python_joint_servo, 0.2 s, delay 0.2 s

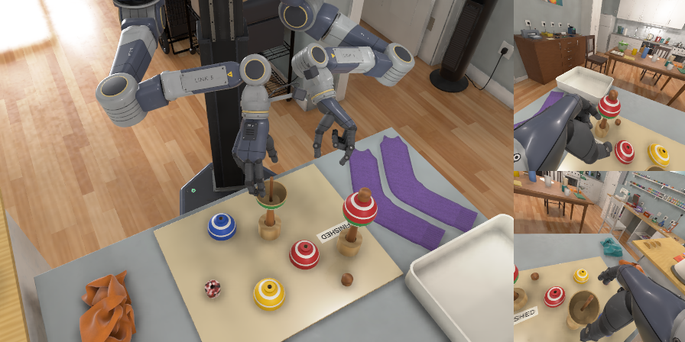R joints 3 86 -80 90 45 -100 111, 514 62 245, 12 23 -96, 89 -46 0, 92, tips 15 -7 124, 23 100 125, 7 100 125, -10 41 66, -22 39 59. L joints 62 64 -86 132 17 -97 130, 481 221 251, 62 -34 -71, -47 -88 1, 29, tips 15 -17 124, 15 -77 126, 7 -44 74, -10 -41 66, -22 -39 59. Torso joints 593. Base. Camera 1140 -35 1016, -64 8 -77, 12 99 0
right.servo_j([0.047, 1.497, -1.394, 1.562, 0.786, -1.752, 1.938])
right.gripper.move(0.092)
right.move_thumb(0.015, -0.007, 0.124)
right.move_index(0.023, 0.100, 0.125)
right.move_middle(0.007, 0.100, 0.125)
right.move_ring(-0.010, 0.041, 0.066)
right.move_little(-0.022, 0.039, 0.059)
left.servo_j([1.080, 1.125, -1.502, 2.299, 0.298, -1.688, 2.274])
left.gripper.move(0.029)
left.move_thumb(0.015, -0.017, 0.124)
left.move_index(0.015, -0.077, 0.126)
left.move_middle(0.007, -0.044, 0.074)
left.move_ring(-0.010, -0.041, 0.066)
left.move_little(-0.022, -0.039, 0.059)
torso.move(0.593)
base.move(0.000, 0.000, 0.000)

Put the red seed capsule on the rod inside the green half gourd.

right.servo_j([0.050, 1.521, -1.389, 1.562, 0.811, -1.759, 1.936])
right.move_middle(0.006, 0.100, 0.125)
right.move_ring(-0.010, 0.041, 0.065)
left.servo_j([1.074, 1.131, -1.487, 2.299, 0.311, -1.697, 2.271])
left.move_thumb(0.015, -0.016, 0.124)
left.move_index(0.014, -0.077, 0.125)
left.move_ring(-0.010, -0.041, 0.065)
left.move_little(-0.021, -0.039, 0.059)
torso.move(0.590)
